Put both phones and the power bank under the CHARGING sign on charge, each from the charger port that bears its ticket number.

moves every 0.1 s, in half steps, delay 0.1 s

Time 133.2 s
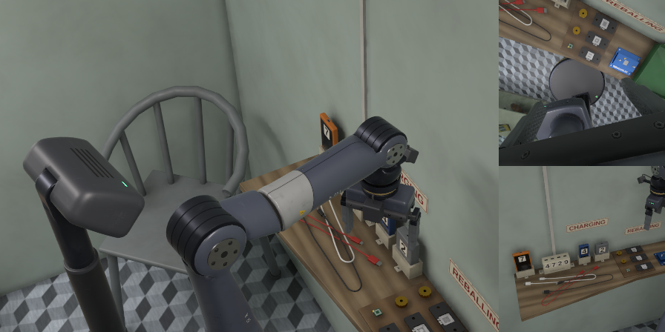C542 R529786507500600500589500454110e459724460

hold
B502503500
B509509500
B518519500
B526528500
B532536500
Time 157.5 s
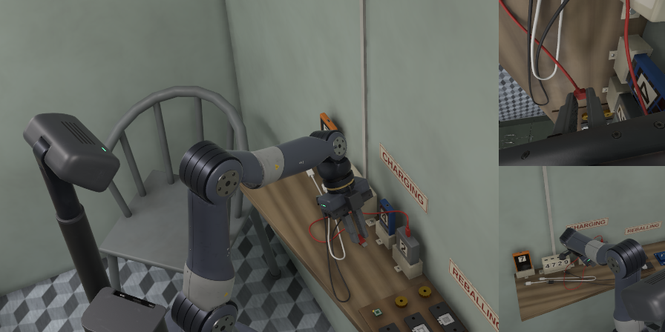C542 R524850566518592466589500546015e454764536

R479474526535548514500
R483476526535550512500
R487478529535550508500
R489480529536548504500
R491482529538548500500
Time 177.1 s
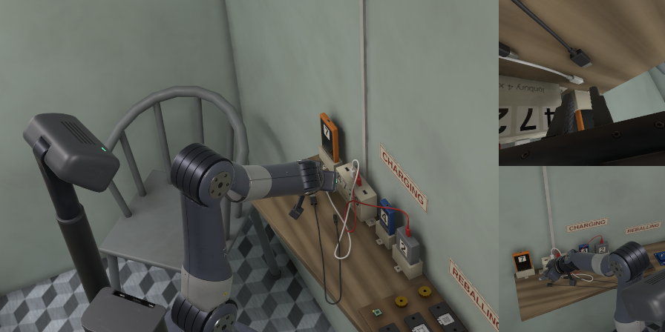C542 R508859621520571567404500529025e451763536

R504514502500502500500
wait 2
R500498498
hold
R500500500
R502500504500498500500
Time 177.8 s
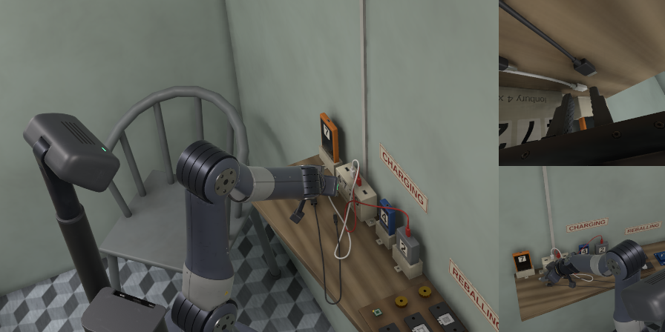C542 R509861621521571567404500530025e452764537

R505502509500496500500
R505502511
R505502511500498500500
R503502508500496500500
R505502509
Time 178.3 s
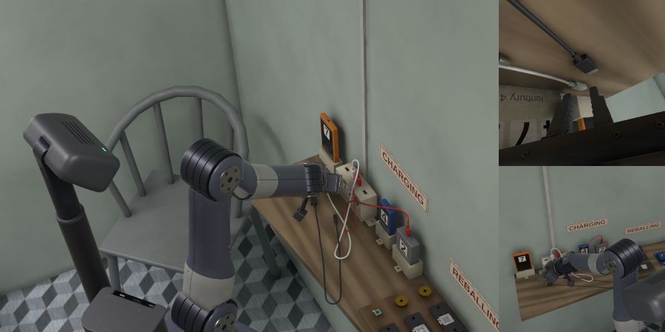C542 R510862624518571568404500526025e454764539

R503504506502498498500
R500508502
R500510498500500500500
R500510498
R500510498
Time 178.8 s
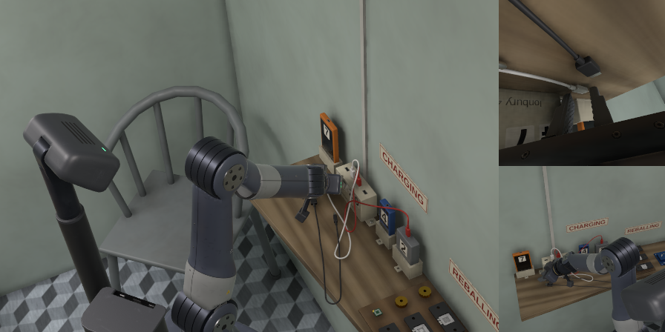C542 R511864625518571568403500526025e456765541

R500510500
R500510500
R500500500
hold
hold
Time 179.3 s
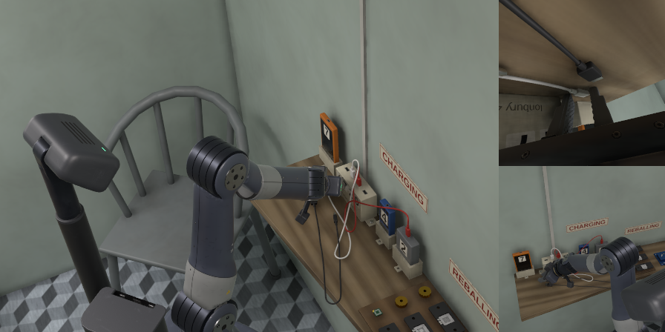C542 R511865625518571568403500526025e456765542

hold
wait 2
R500500500500500500497
hold
R500498500500500500477
hold
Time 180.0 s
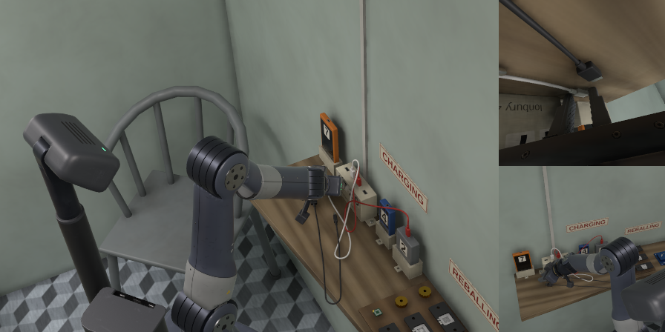C542 R510865625518571568403500526013e456765542

hold
hold
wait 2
R496484498
R492464497498498500500
R484448496492484501500
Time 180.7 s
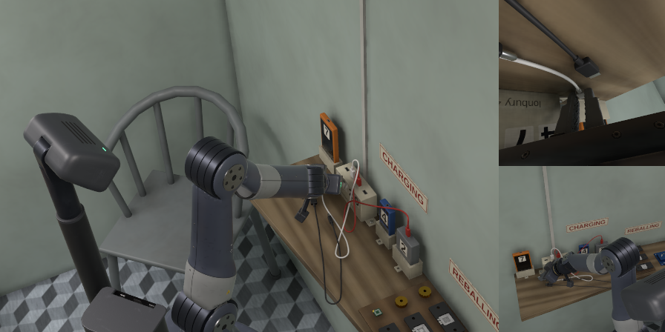C542 R510862625518571568403500525011e455765541

R478444496481470504500
R478446496472462503500
R480450496466456503500
R484456498466454499500
R486458503466452497500
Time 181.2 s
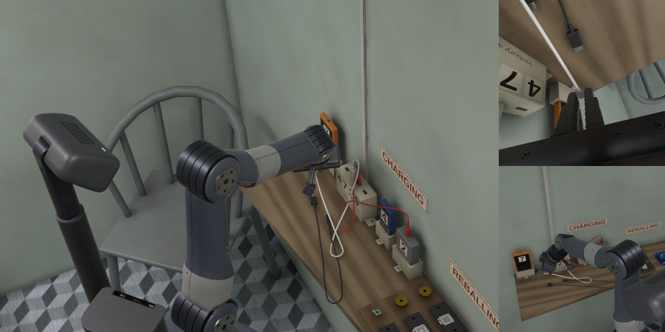C542 R504847624495587550401501490011e453764539

R487462505467452493500
R489464507467452491500
R491466509469452489500
R493466511471452485500
R495468512472452483500
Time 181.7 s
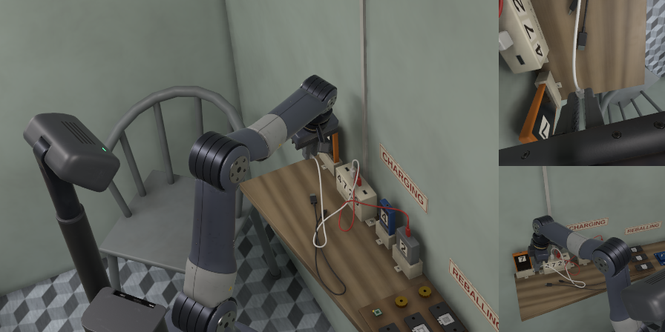C542 R502837626490598518415501447011e457767549

R497470514474452479500
R501470514476452478500
R501470514478454476500
R502472516481452472500
R504474517483452470500
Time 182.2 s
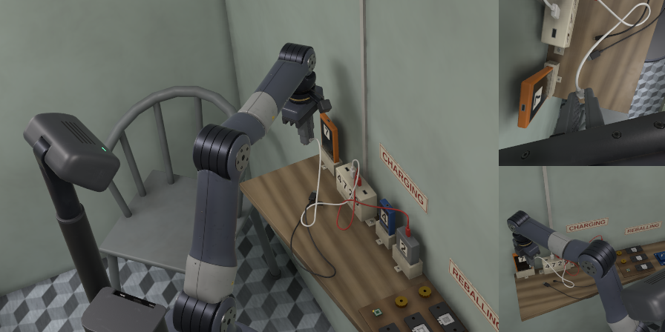C542 R501830630506600496443500418011e457771558

R506476517485454470500
R510476517489454469500
R512478517491452467500
R514478518495452467500
R516480520497452468500
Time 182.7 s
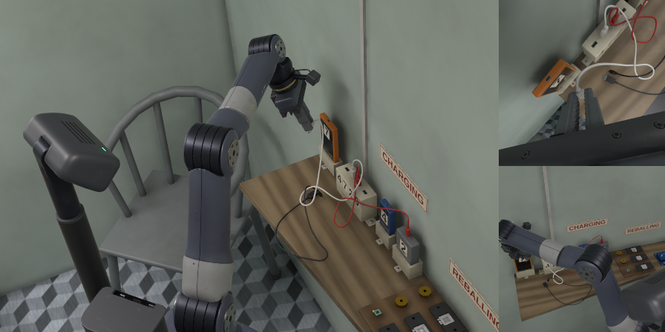C542 R504824636541591495489500401011e451770559

R520482520501452466500
R524484518505452466500
R526486519507454469500
R528492517507460473500
R526498517506468479500
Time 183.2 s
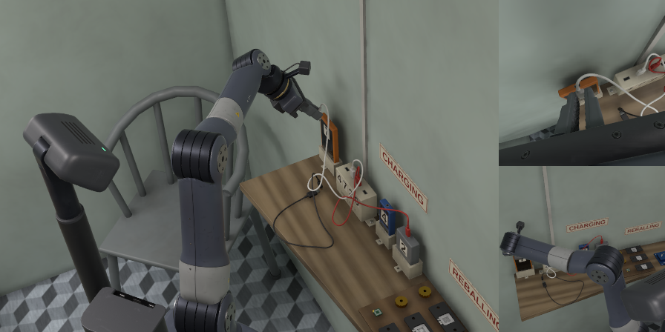C542 R511820641563575520531500405011e447766550

R523504512505482488500
R519510510
R512508505
hold
hold
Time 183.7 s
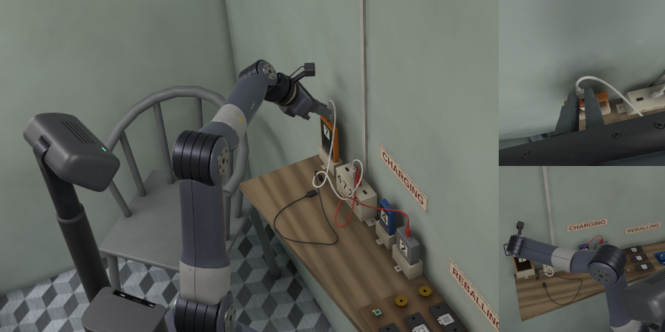C542 R515822644565571527539500408011e447766550

hold
hold
hold
hold
hold
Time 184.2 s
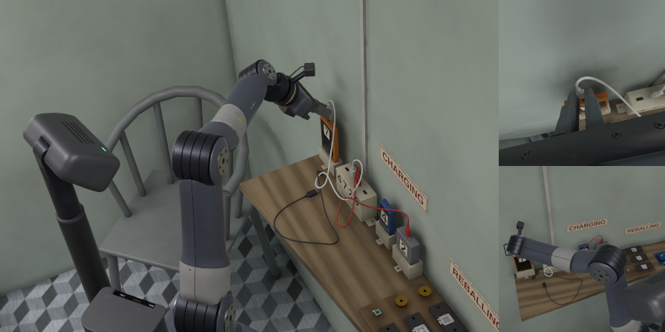C542 R515822644565571527538500408011e447766550

hold
hold
hold
hold
hold
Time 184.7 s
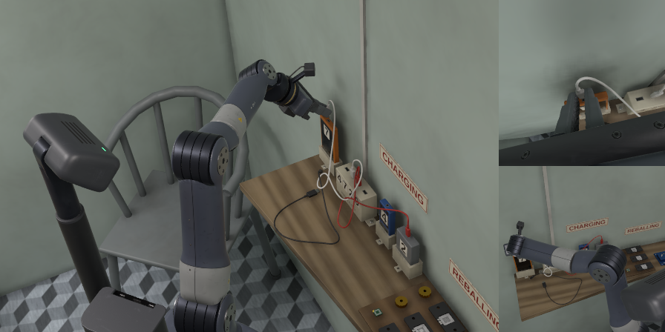C542 R515822644565571527538500408011e447766550

hold
R498500498
R496502496502502500500
R496506496
R498510498
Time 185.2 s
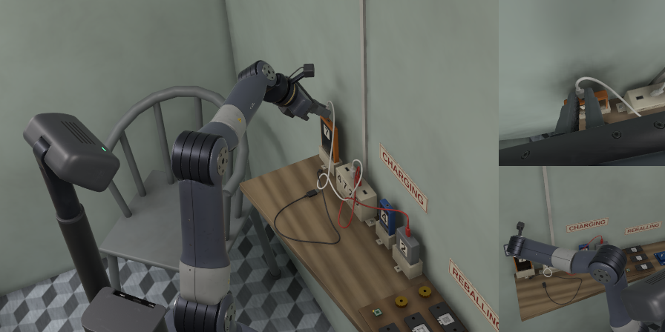C542 R514822643565571527538501407011e447766549

R500512500
R500512498
R500512498
R500514498
R500522498
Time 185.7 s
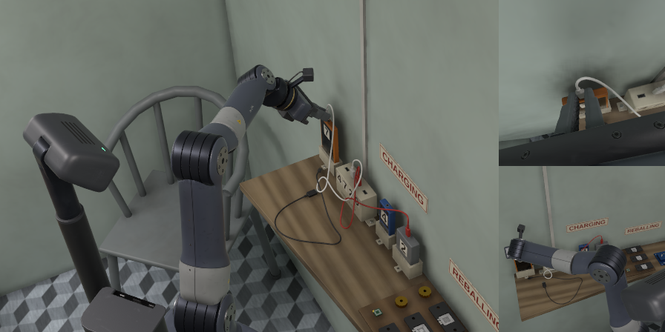C542 R514825644566570528538501407011e447766550

R500528498
hold
hold
R504516498
R504508498
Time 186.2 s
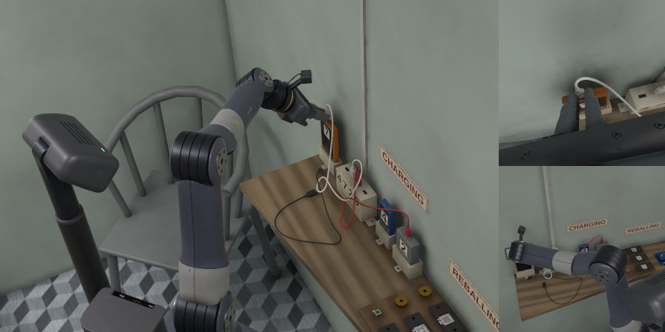C542 R514825643567569528538501407011e447766550

R504506498
hold
hold
hold
R500514498
R500524498
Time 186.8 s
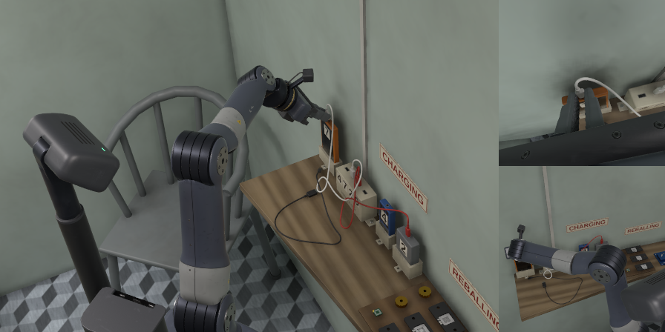C542 R514825644566570528538501407011e447766550

R500532498
R502538498
R504538498
hold
hold
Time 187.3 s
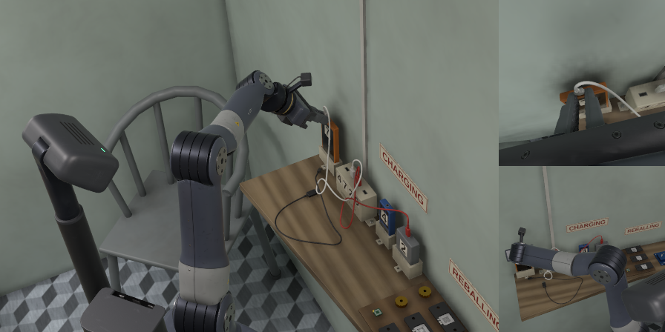C542 R514827643567568528538501407011e447766550

R506522499
R506510499
R506496499
R506494499
hold
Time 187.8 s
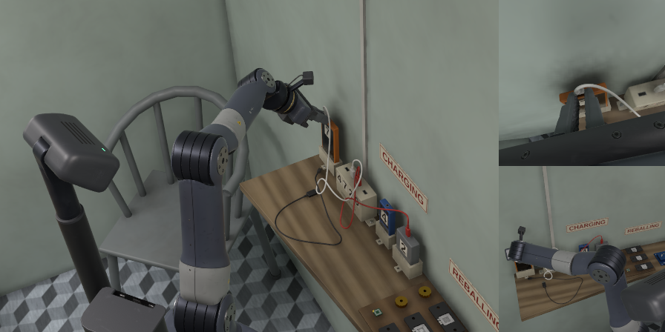C542 R514827643565571527538500407011e447766550

hold
hold
hold
hold
hold
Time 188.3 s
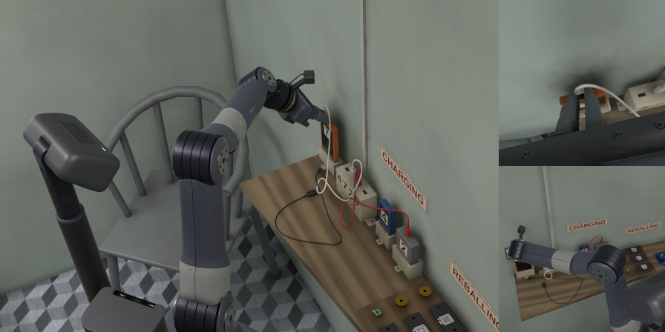C542 R514826643566571527538500407011e447766550

hold
R498494498500500502500
R498488498497500506500
R500486498492502515500
R498488498489500525500
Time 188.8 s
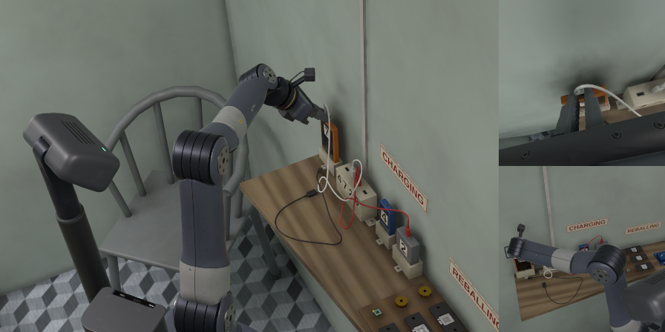C542 R514824643562575525537500407011e448766551

R498492498487500529500
R498494498487500529500
R498498500489498527500
R498502500490498521500
R498504498493500513500
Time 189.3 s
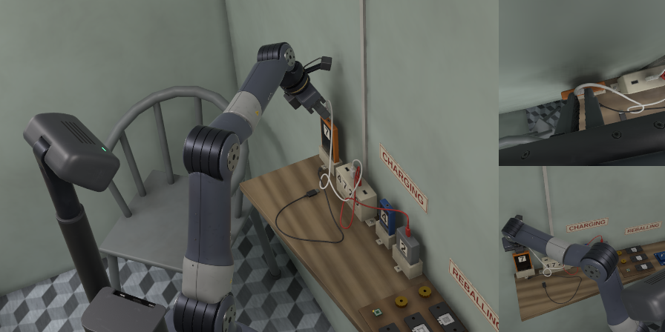C542 R513823643541590516538500408011e453770557

R500504498497500508500
R500502498500500504500
R500500498
hold
hold
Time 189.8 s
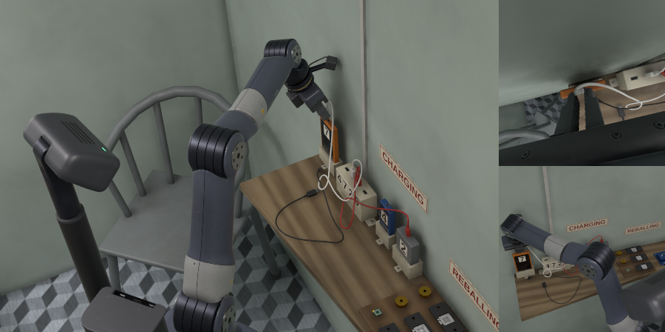C542 R513824643537592515538500408011e455770558

R500500498
R500504498500502500500
R502508498502502500500
R500508498
R500506498
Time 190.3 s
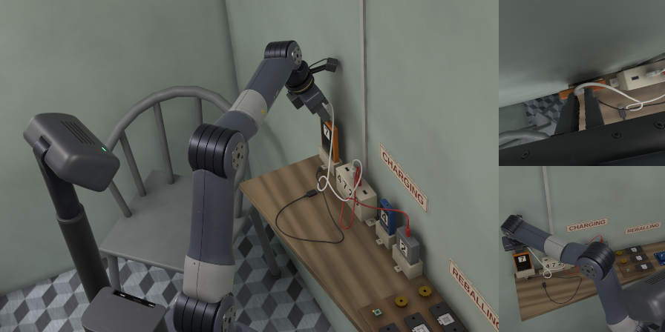C542 R514826643537592515537501407011e455770558

R500504498
R500504498
R500504498
hold
R500498498
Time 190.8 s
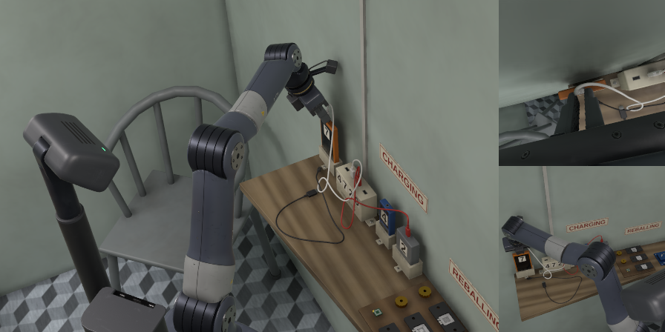C542 R514826643538591516537501407011e454770558

hold
hold
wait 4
R500496498
R500496498500500502500
R502496500498500504500
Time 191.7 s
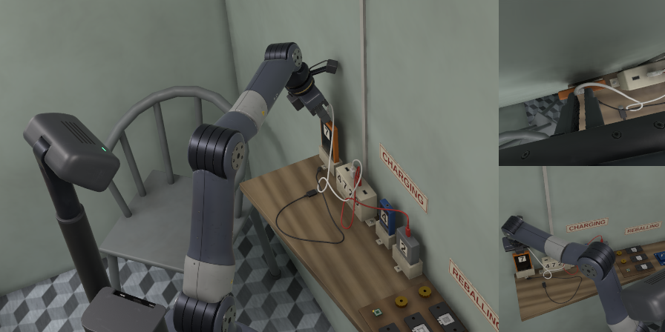C542 R514826643537592515537501407011e455770558

R504500500
R502502498
R500504498
R500508498
R500508498
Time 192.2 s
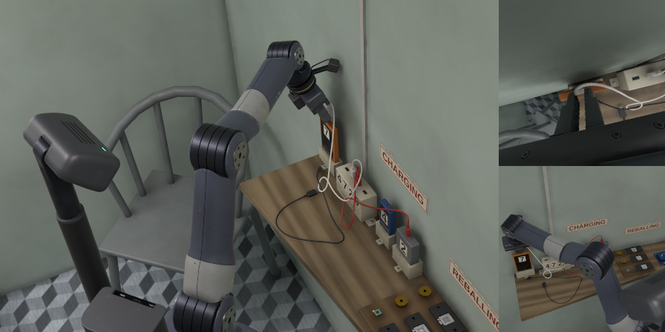C542 R514826644536592515537500407011e455771559

R500498498
hold
hold
hold
hold
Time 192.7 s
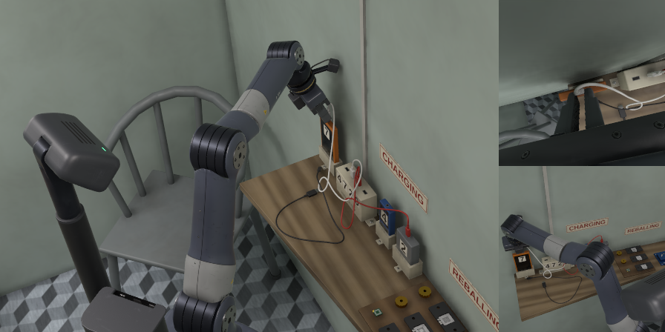C542 R514826644536592515537500407011e455771559

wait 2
R500498498
R500496498
R498496496
hold
R498500498
R500504498
R500506498
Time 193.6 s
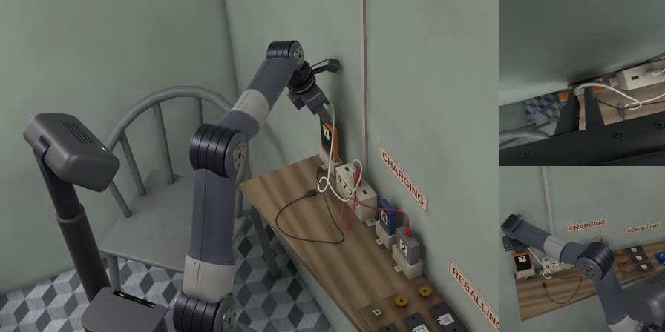C542 R514826643536592514537500407011e455771559

R500508498
R500498498
hold
hold
hold
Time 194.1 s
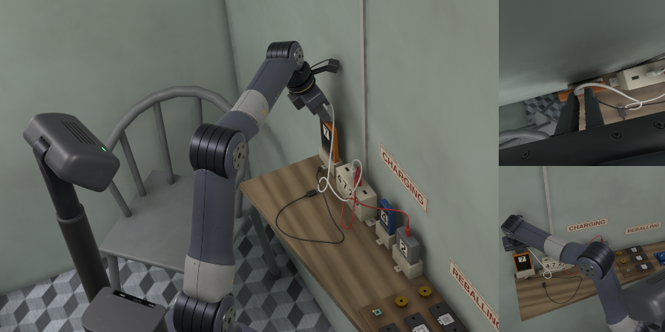C542 R514826643536592515537500407011e455771559

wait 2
R500502498
R500506498
R500508498
R500508498
R500510498
hold
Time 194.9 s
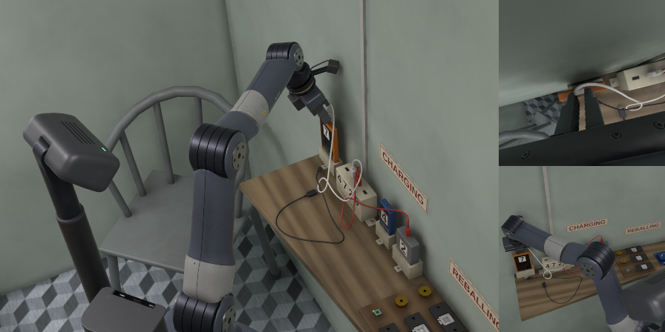C542 R514827643536592515537500407011e455771559

hold
R498516498
R498522498
R500526498
R500528498
R498524498
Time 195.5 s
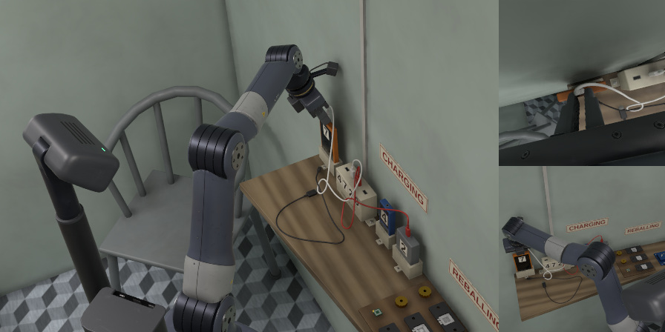C542 R514828643537591516537501407011e455770558

R498522498
R500510498
R500498498
R500496498
hold
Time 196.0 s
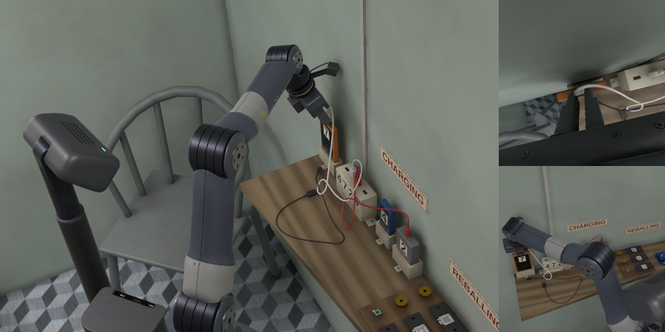C542 R514828643536592515537500407011e455771559

hold
hold
R500496498500500500510
R500496498500500500507
hold
hold
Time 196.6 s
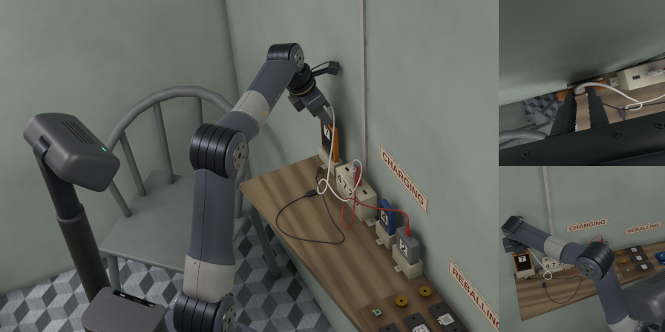C542 R514828643535592514537500407018e455771559

R498498498
R487492491
R472484483500498500500
R458482476497484506500
R455486471495468512500
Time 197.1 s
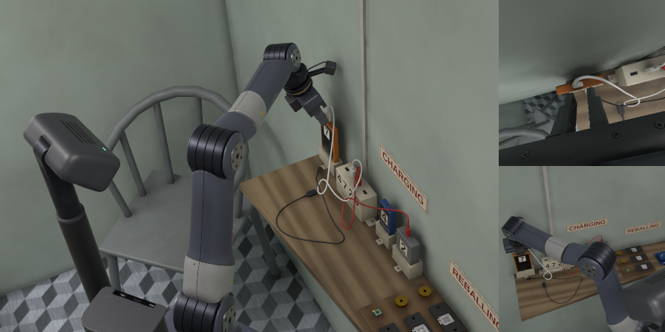C542 R509826641535593515539500408018e452769555

R463492470493454513500
R470500475490446515500
R478506478486444515500
R484508480484444515510
R486510482485444513500
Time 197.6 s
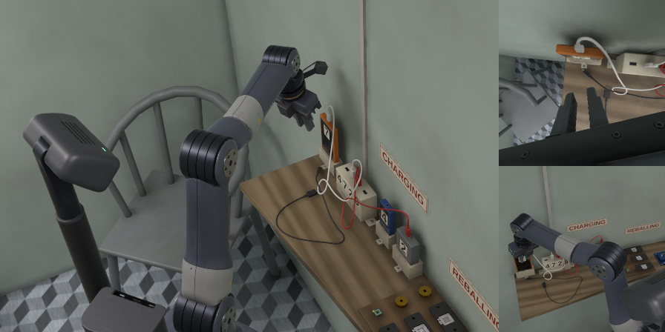C542 R501825635517597518572500431018e452767550

R488512483483444510500
R488510481483444508500
R490512481481444506500
R492514483481444504500
R491514485482444502500
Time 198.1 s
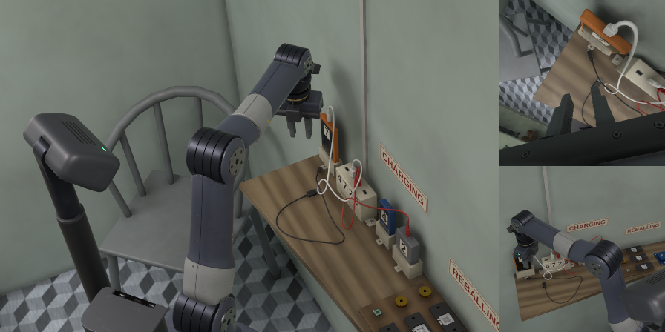C542 R498829630501600505598500482028e455769555

R494516483480444498500
R494516483480444496500
R496516483480444496500
R496516483482444494500
R498518484483444492500
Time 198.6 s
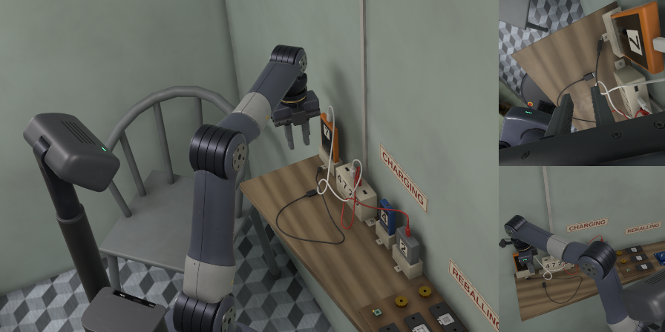C542 R496833626505599488594500535028e455770558

R497518486483444490500
R499518486485444488500
R499518486487442487500
R499520486487444485500
R499520488489444485500
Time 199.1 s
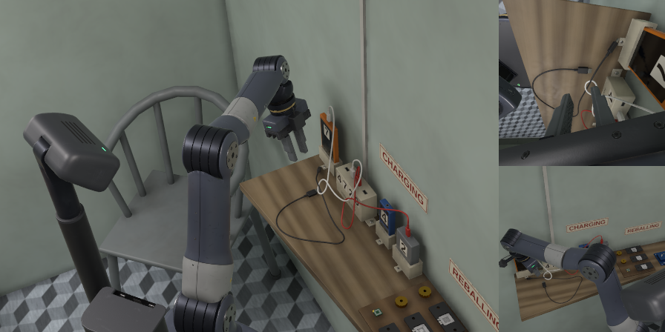C542 R495839623524595481563500578028e450769556

R501522488491444485500
R503522488494444483500
R503524488496444481500
R503524488498444482500
R503526490500444482500
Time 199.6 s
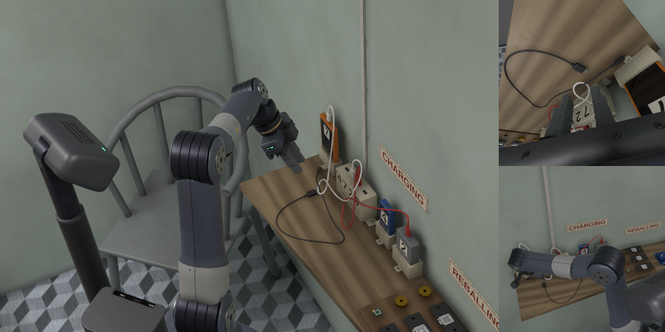C542 R496845620547588493515500599028e445765547

R505530490502444480500
R507534491504446482500
R509536493504448482500
R514542497503458486500
R516546500505472492500
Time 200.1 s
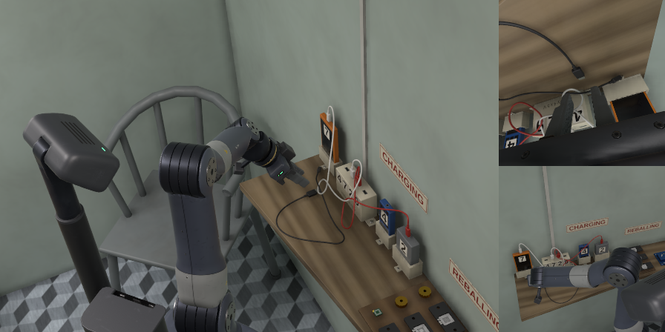C542 R498854618558579521465500594028e442763538

R516540502502486496500
R512528501
hold
R502502498
hold
